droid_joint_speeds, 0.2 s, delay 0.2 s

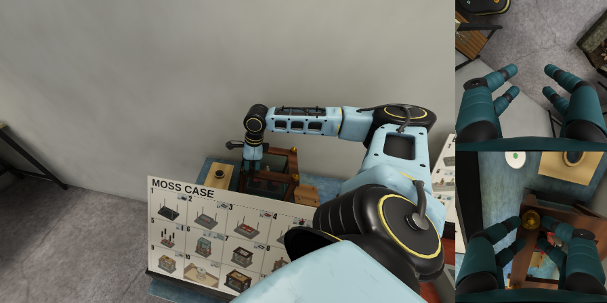R joints 106 86 -117 116 86 -79 70, 392 -380 204, 1 0 -100, 77 -64 0, 27, tips 19 -21 131, 19 21 131, -19 16 129, -19 -16 130. L joints 125 76 -124 103 -82 88 109, 444 393 297, 1 0 -100, 10 100 0, 36, tips 19 26 131, 19 -26 131, -19 -26 131, -19 26 131. Torso joints 794. Base. Head -39 44. Camera 117 -51 698, 56 -45 -70, -62 -78 0

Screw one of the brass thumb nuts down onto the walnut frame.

[0.22, -0.16, -0.22, -0.14, 0.12, 0.05, -2.24, 0.76, 0.000, -0.006, 0.000, 0.000, 0.000, 0.000, 0.000, 0.006, 0.004, 0.000, 0.000, 0.000, 0.01, 0.00, 0.01, 0.00, 0.01, 0.02, 0.00, 0.68, 0.000, 0.000, 0.000, 0.000, 0.000, 0.000, 0.000, 0.000, 0.000, 0.000, 0.000, 0.000, -0.006, 0.000, 0.000, 0.00, 0.00, 0.00]
